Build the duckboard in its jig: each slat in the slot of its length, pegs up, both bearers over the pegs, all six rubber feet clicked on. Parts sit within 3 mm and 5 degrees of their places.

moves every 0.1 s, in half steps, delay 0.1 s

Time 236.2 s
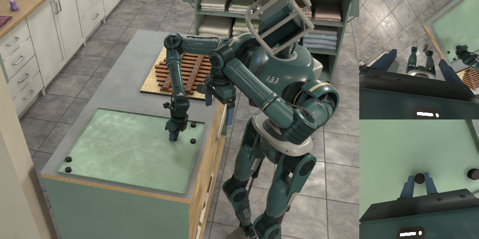C538 R485818614483598511559502581025e489729674 L527713524501600500451500587110e581691482

hold
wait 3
R498476502
R496450509500498500500
R488434533500492502500e522462551
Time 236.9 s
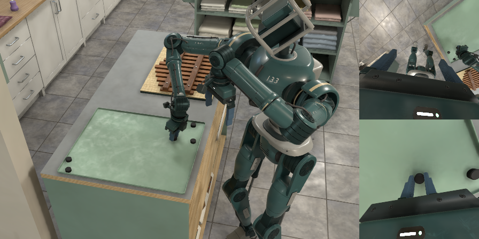C538 R485815614482598511559502581025e490727676 L527713524501600500451500587110e581691482

R481436559500486502500
R477446578501476504500
R477464590501468506500
R482478593502464508500
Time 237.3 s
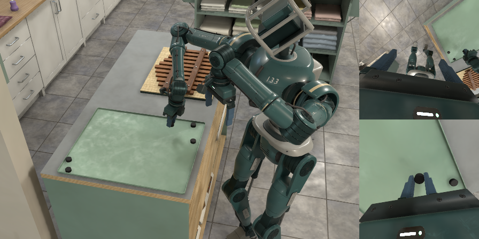C538 R481802628479597508547503588025e504722696 L527713524501600500451500587110e581691482

R486484591502462508500
R491490587501462506500
R497494586499462506500
R503498587500464508500
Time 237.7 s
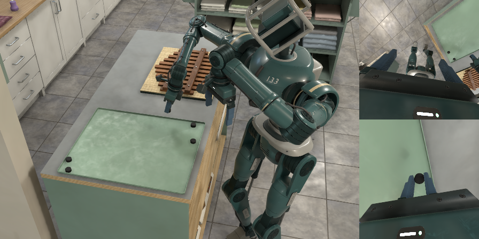C538 R478799648473596501520505598025e528725713 L527713524501600500451500587110e581691482

R507498586502464508500
R515498583502462508500
R518500582502462508500e613500516
R525500583502462508500
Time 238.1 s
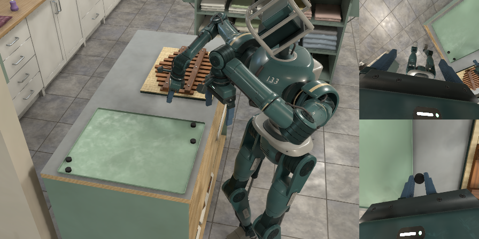C538 R481799667467594493493505600025e553726720 L527713524501600500451500587110e581691482

R530500580501462506500
R536500578501462506500
R542500577500462508500e586482489
R548498578500462508500e584488483 Le502500500
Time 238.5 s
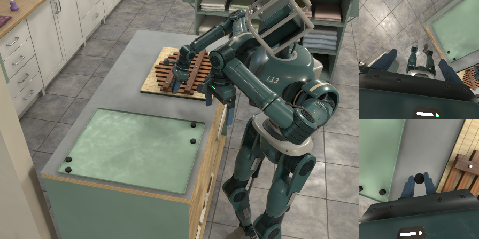C538 R488799684466593484465503594025e574721720 L527713524501600500451500587110e581691482

R551500573501464506500
R555504571501466506500e556476483
R556508564499472506500e536466485
R544514546501484504500e516466491
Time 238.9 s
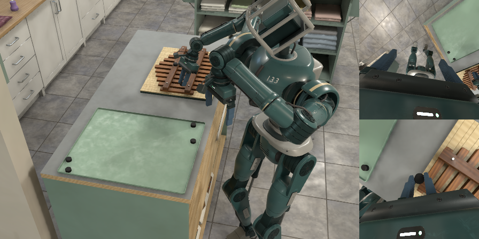C538 R499799701466591476443500582025e587717716 L527713524501600500451500587110e581691482

R526518529e504474497
R513514514e498488500
R505506503500498498500e494498501
Re496500501
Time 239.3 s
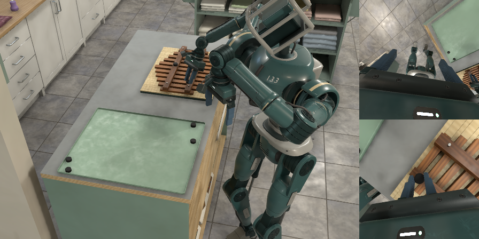C538 R505802706466591475439499579025e587713716 L527713524501600500451500587110e581691482

hold
R500500500
hold
hold
